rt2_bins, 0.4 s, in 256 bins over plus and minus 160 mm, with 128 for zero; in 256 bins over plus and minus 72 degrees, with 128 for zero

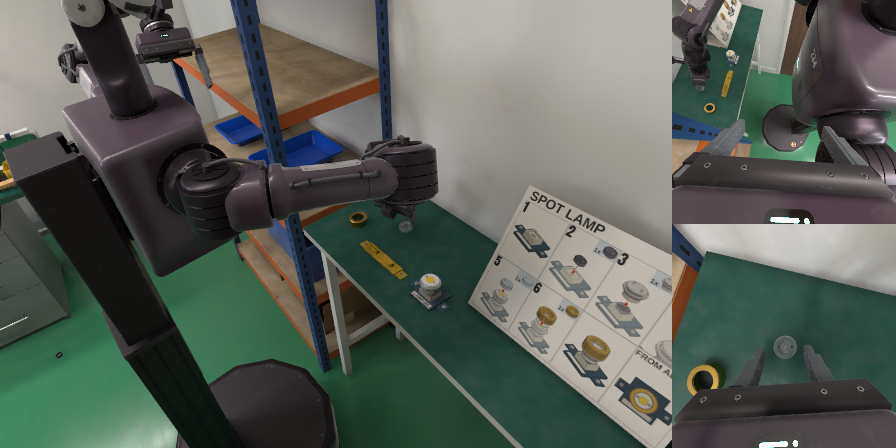R 581 -107 847, 41 11 -91, 26 -97 0, 55. L 199 179 1282, -13 -59 -80, -99 5 12, 110. Base. Camera -88 -788 1621, 43 65 -63, 78 -62 -11

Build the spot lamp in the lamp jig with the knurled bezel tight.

0 132 128 121 128 128 128 128 128 128 128 128 128 128 0 128 128 128
